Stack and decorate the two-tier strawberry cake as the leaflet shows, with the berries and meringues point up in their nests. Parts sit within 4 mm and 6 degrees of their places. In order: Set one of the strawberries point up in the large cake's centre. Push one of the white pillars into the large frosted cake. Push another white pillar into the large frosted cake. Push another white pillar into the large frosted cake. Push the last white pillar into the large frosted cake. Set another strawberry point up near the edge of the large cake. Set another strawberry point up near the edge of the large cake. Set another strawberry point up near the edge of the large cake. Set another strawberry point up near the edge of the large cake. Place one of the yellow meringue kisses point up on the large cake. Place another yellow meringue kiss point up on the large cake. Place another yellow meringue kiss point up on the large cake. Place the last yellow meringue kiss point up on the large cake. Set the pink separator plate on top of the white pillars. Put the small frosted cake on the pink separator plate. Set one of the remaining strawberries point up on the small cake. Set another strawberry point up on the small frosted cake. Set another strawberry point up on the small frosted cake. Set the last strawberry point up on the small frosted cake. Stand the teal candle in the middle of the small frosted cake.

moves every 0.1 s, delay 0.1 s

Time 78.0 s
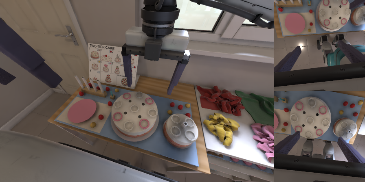C548 R511560307500600500597500474128e579510281 L443534291518598508597484483128e373499248

L482506534504496491500e486528503
L481510535504496492500e487530506
L481514537504496493500e489532509
L482518538503497493500e491534512
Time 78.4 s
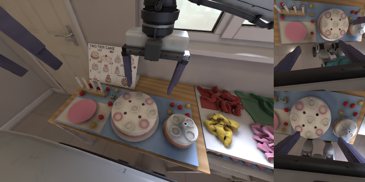C548 R511561307500600500597500474128e579510281 L434539306530594515595472488128e367513251

L484523538502498494500e494533516
L487527538502499496500e497532520
L491531538502500498500e499530521
L496534537502502500500e501528524
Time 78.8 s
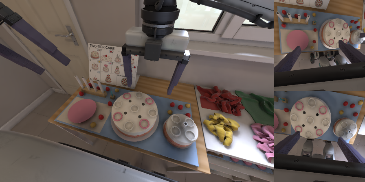C548 R511560307500600500597500474128e579510281 L429550322537591517593465488128e366527259

L500535536501503502500
L504536534501504503500e508524529
Re500501500 L508536532501505505500e510518527
L510534530502506506500e511513527
